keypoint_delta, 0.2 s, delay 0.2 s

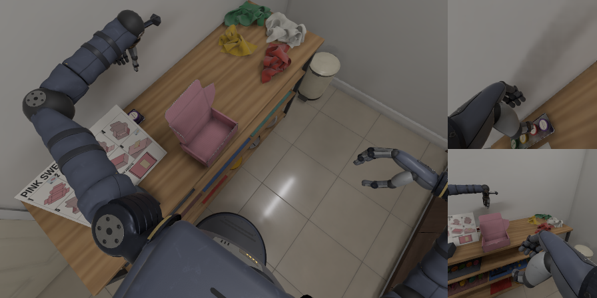R 349 550 140, -68 73 -2, -21 -17 96, 40, tips 15 19 124, 21 74 125, 4 75 126, -12 75 122, -27 77 110. L -380 604 585, -15 97 -17, 76 1 -65, 44, tips 15 -17 125, 21 -77 125, 4 -76 126, -12 -77 122, -28 -79 110. Base. Camera 1749, -4 93 36, 100 4 0

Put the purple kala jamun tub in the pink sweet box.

R500500500501501496499499505t500500500i500500500l500500500 L465580480517495467455488481t500514499i500486500m500484500r500486500l500485497 B500500500
